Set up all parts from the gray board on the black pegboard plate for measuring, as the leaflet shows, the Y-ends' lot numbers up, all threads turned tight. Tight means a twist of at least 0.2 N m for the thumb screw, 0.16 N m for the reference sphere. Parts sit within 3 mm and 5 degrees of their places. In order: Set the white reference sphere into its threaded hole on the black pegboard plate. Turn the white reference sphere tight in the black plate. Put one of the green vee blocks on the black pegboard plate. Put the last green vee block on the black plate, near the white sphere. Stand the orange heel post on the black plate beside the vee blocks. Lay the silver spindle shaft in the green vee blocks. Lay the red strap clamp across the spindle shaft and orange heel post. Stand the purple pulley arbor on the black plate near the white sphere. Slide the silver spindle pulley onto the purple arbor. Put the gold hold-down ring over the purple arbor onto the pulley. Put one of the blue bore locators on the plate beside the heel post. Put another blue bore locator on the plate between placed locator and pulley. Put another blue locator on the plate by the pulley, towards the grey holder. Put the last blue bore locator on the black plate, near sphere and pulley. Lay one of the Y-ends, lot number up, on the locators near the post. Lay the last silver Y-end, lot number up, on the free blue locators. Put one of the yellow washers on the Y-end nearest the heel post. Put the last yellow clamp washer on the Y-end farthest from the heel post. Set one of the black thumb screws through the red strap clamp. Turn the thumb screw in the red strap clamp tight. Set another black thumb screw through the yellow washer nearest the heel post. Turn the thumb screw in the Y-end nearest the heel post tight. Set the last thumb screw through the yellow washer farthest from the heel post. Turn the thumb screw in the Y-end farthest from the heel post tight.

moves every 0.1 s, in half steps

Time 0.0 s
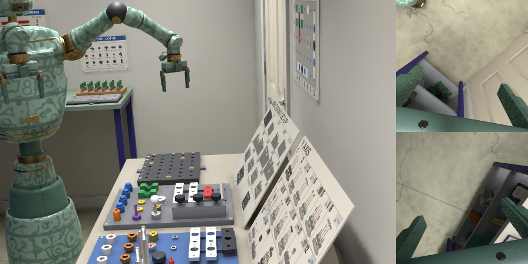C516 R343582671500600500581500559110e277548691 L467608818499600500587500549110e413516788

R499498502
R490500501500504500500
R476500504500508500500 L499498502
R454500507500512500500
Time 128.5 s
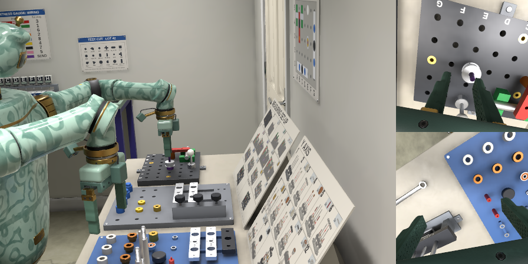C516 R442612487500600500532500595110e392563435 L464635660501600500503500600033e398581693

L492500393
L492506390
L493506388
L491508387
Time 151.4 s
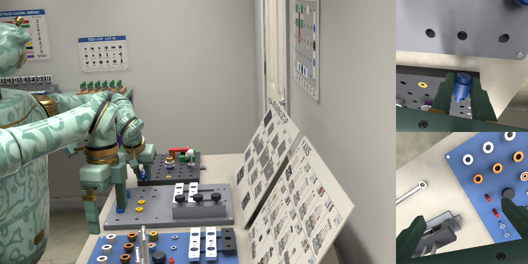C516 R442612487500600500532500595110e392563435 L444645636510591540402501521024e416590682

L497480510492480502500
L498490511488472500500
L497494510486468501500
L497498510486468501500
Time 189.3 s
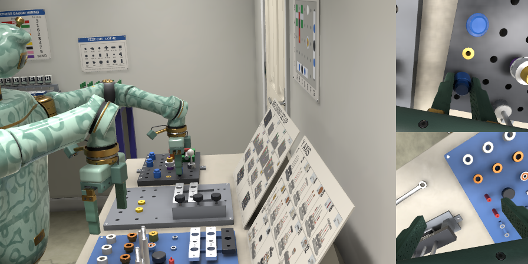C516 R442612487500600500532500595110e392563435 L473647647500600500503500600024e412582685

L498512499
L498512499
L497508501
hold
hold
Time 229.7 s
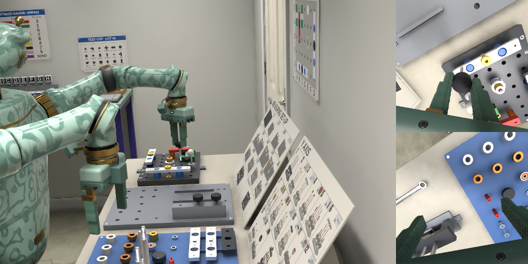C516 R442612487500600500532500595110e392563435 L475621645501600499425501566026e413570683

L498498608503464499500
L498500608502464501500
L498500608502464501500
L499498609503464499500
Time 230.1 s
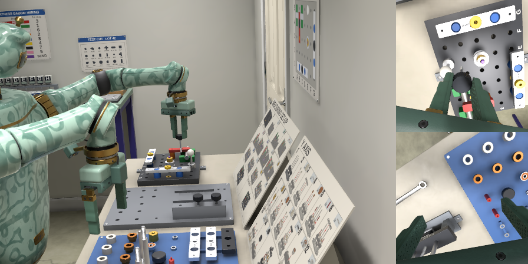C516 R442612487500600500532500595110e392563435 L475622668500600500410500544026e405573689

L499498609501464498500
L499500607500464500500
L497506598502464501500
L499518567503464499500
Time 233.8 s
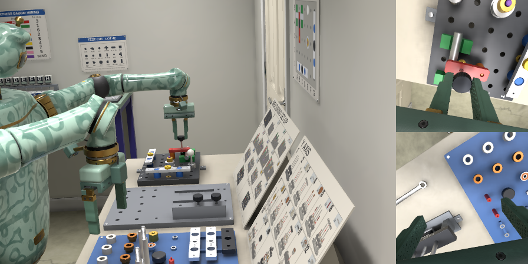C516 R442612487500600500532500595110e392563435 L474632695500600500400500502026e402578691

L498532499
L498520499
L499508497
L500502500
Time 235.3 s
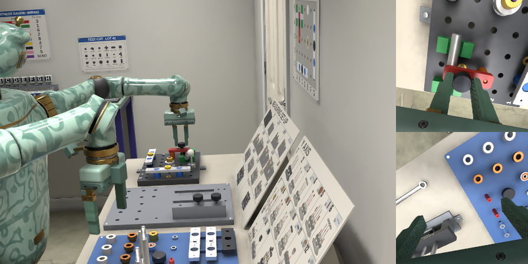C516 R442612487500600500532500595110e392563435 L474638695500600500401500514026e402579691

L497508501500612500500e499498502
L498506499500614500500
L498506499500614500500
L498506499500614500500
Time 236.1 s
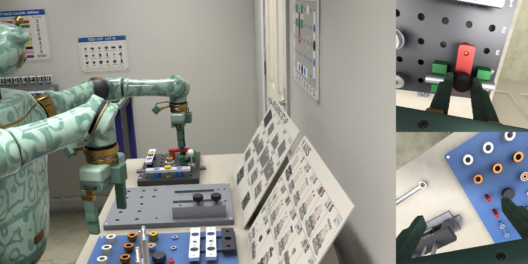C516 R442612487500600500532500595110e392563435 L474638695500600500522500598026e402580691

L498506499500614500500
L498506499500614500500e499498502
L498506499500614500500
L498506499499614502500
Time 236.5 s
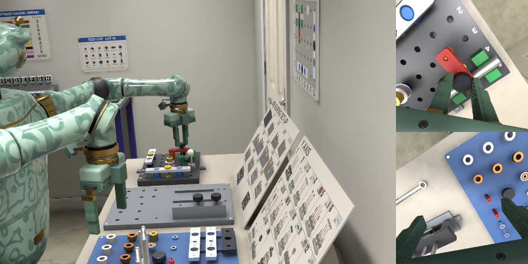C516 R442612487500600500532500595110e392563435 L474638695501600500587499550026e402580691

L498506499499614502500
L498506499500614500500
L498506499500614500500
L498506499500614500500
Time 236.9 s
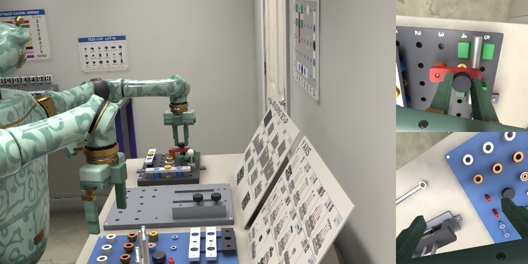C516 R442612487500600500532500595110e392563435 L474638695500600501595500470026e402581691

L498506499500614500500
L498506499499616502500e500498500
L498506499499614502500
L498506499499614502500
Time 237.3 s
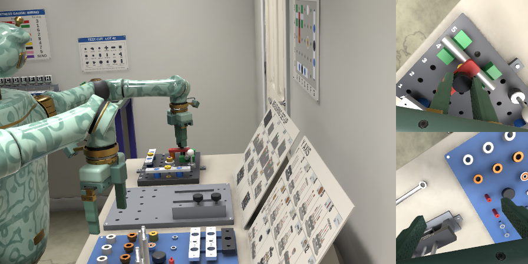C516 R442612487500600500532500595110e392563435 L474638695500600501551500414026e402582691

L498506499500614500500
L498506499500606500500
L498506499499568502500
L498506499499526502511
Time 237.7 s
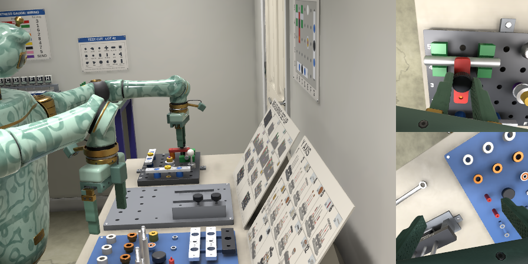C516 R442612487500600500532500595110e392563435 L474638695500600500475500403026e402582691

hold
hold
hold
L498498499500494500500
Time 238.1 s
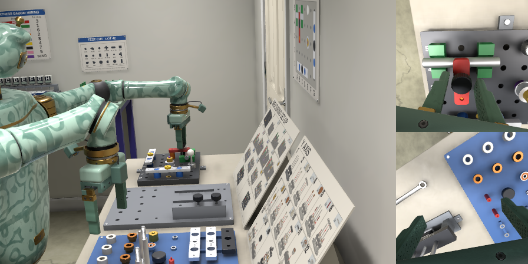C516 R442612487500600500532500595110e392563435 L474639695500600500473500404037e402583691

L498498499500454500500
L500498500500412500500
L499498502500392500500
L500500500500388500500e497492501
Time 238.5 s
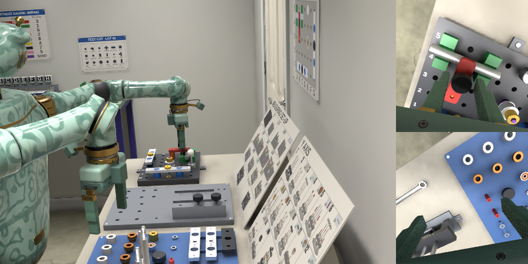C516 R442612487500600500532500595110e392563435 L474639695500600500525500403037e402582691

L498500499500388500500
L498498499500388500500
L497500501502386501500
L500498500502386501500
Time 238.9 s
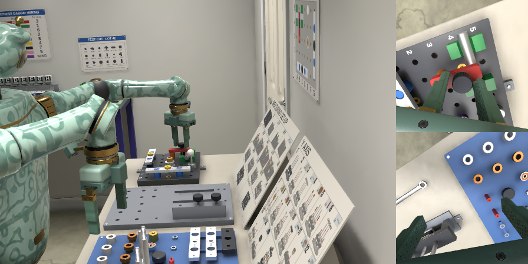C516 R442612487500600500532500595110e392563435 L474639695500600500588500453037e402582691

L500498500500388500500
L500498500500388500500
L499500502500388500500
L498500499500388500500e499492502
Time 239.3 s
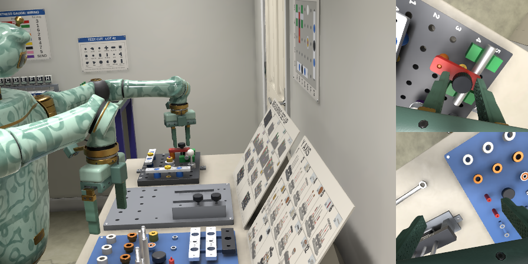C516 R442612487500600500532500595110e392563435 L474639695500600500594500533037e402581691

L498500499500386500500
L500498500500388500500
L499498502499388502500
L498498499500388500500
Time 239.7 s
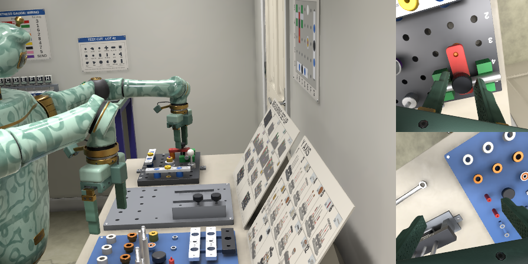C516 R442612487500600500532500595110e392563435 L474639695500600500539500592037e402580691

L498500499500388500500
L500500500500388500500
L500498500500386500500e504492500
L500498500500386500500
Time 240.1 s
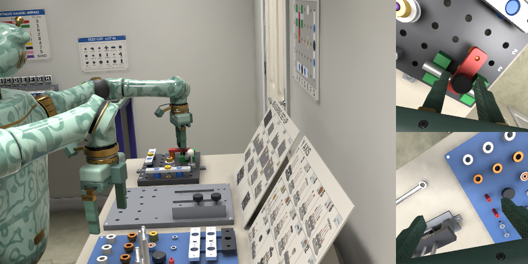C516 R442612487500600500532500595110e392563435 L474639695500600500459500591037e402580691

L498498499500388500500
L498500499500388500500
L500500500500388500500
L499498502500386500500
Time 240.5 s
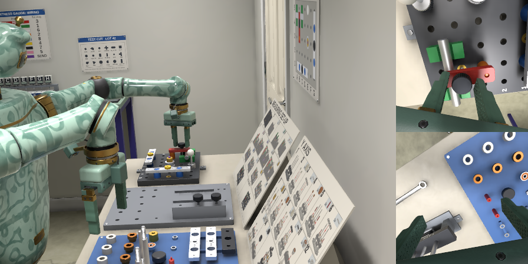C516 R442612487500600500532500595110e392563435 L474639695500600500405500531037e402579691

L497498501500388500500
L498500499500394500500e499492502
L500500500500434500500
L500498500500476500500
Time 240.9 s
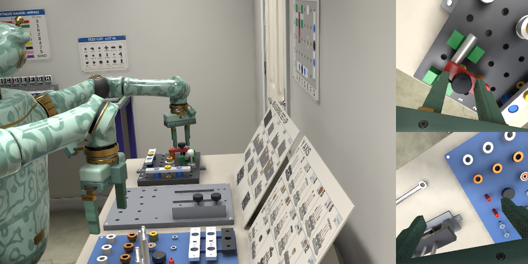C516 R442612487500600500532500595110e392563435 L474639695500600500407500463037e402578691

L498498499500496500500
hold
hold
hold
L500498500500500500463
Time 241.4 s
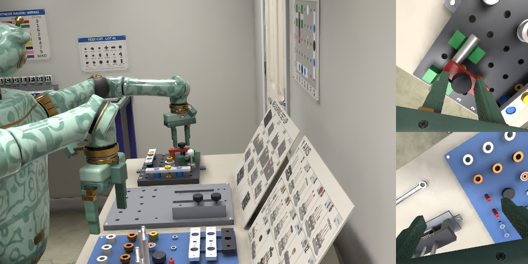C516 R442612487500600500532500595110e392563435 L474638695500600500408500461037e402578691

hold
hold
hold
L498498499500508500500
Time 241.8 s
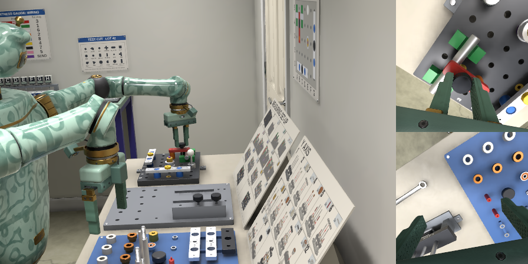C516 R442612487500600500532500595110e392563435 L474638695500600500408500461026e402578691

L498498499500546500500
L498498499500588500500
L498498499500610500500
L498498499500614500500
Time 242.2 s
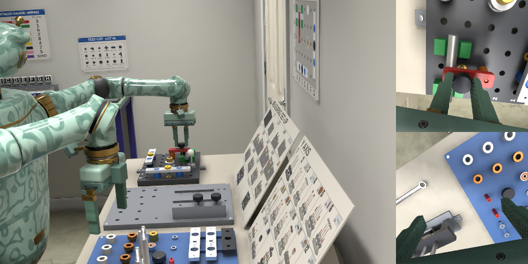C516 R442612487500600500532500595110e392563435 L474638695500600500403500524026e402579691

L498498499498612499500
L498498499498612499500
L500498500500612500500e500496500
L500498500500614500500
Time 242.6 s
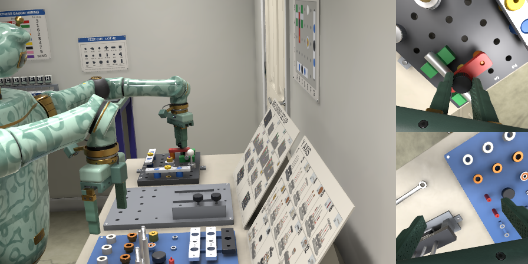C516 R442612487500600500532500595110e392563435 L474638695500600500452500588026e402580691

L500498500498612499500
L498498499500612500500
L498498499500614500500
L498498499498614499500
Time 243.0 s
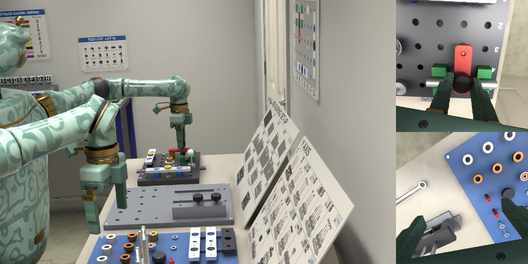C516 R442612487500600500532500595110e392563435 L474639695500600500532500595026e402580691

L498498499498612499500
L498498499500612500500
L498498499500612500500
L498498499500614500500e502496501
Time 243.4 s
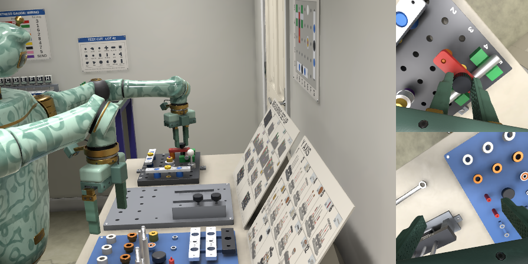C516 R442612487500600500532500595110e392563435 L474639695500600500591500541026e402581691

L498498499500614500500
L498496499498614499500
L498496499498612499500
L498496499500612500500
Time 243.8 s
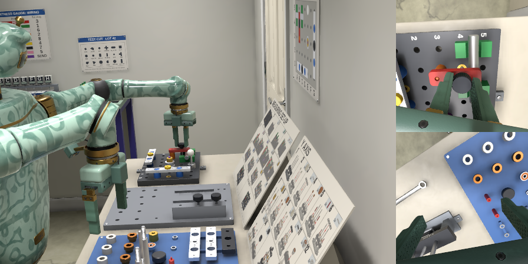C516 R442612487500600500532500595110e392563435 L474639695500600500592500460026e402581691

L498496499500612500500
L498496499500614500500
L498496499500614500500
L498496499498612499500
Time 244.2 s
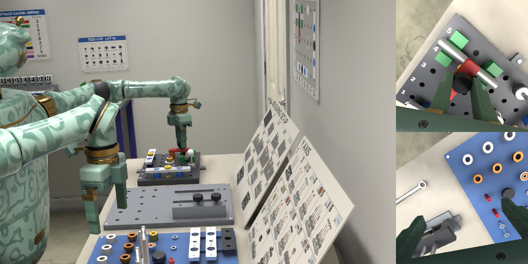C516 R442612487500600500532500595110e392563435 L474639695500600500532500405026e402582691

L498496499498612499500e502496501
L498496499500606500500
L498496499500568500500
L498496499500526500511
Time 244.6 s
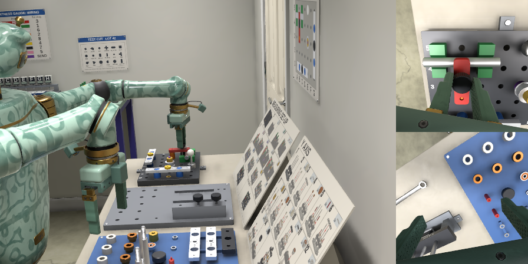C516 R442612487500600500532500595110e392563435 L474639695500600500474500403026e402582691

hold
hold
hold
L499500502500492500500
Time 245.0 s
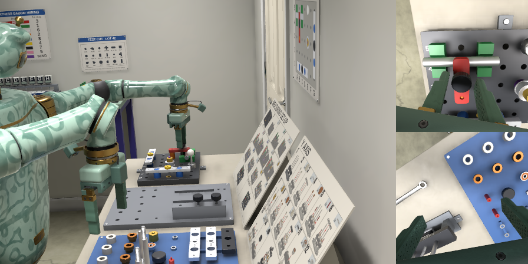C516 R442612487500600500532500595110e392563435 L474638695500600500473500404037e402582691

L500500500500454500500
L498500499500412500500
L498500499500390500500
L497498501500386500500
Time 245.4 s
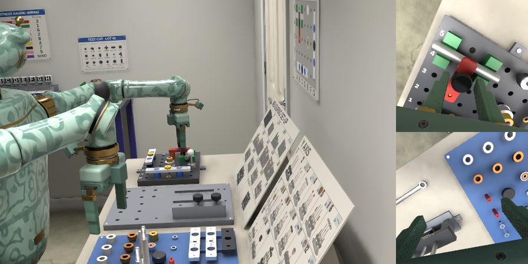C516 R442612487500600500532500595110e392563435 L474638695500600500535500406037e402582691

L499498502500388500500
L500498500500388500500
L500500500500388500500e502490501
L498500499500388500500
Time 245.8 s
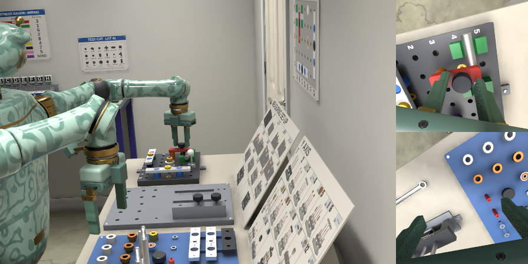C516 R442612487500600500532500595110e392563435 L474638695500600500593500462037e402581691

L498498499500388500500
L498500499500386500500
L500498500500388500500
L499498502499388502500
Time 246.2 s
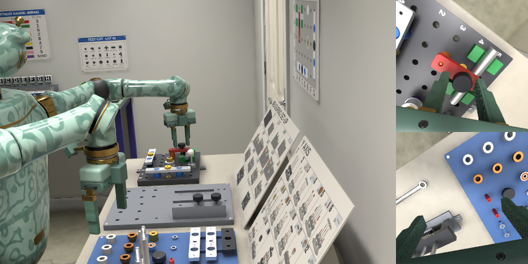C516 R442612487500600500532500595110e392563435 L474638695501600500590499543037e402581691

L499498502499388502500
L498500499500386500500
L498500499502386501500
L498498499500388500500e502494501
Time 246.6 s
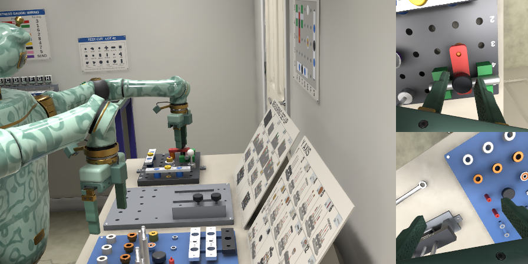C516 R442612487500600500532500595110e392563435 L474638695500600500539500592037e402581691

L500498500500388500500
L500498500500388500500
L498500499499388502500
L498498499500388500500
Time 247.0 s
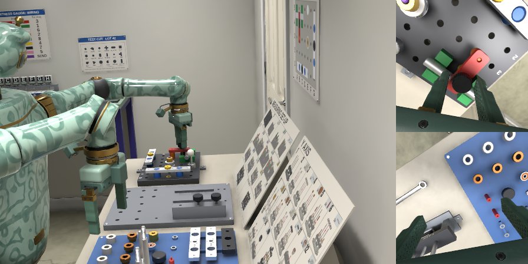C516 R442612487500600500532500595110e392563435 L474638695500600500459500591037e402580691

L500498500500388500500
L499498502500386500500e499490502
L499500502500386500500
L500498500500388500500
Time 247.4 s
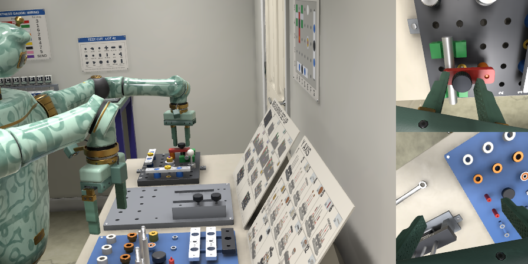C516 R442612487500600500532500595110e392563435 L474638695500600500402500521037e402579691

L498500499500388500500
L498498499500394500500
L498498499500434500500
L500498500500476500500
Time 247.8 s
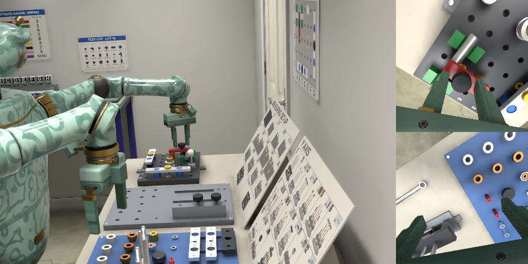C516 R442612487500600500532500595110e392563435 L474638695500600500408500461037e402579691

hold
hold
L498500499
L498502499500500500463
hold
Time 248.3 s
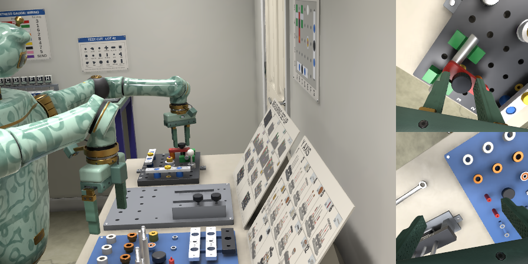C516 R442612487500600500532500595110e392563435 L474639695500600500408500461027e402579691

hold
hold
L499498502500508500500
L499498502500546500500
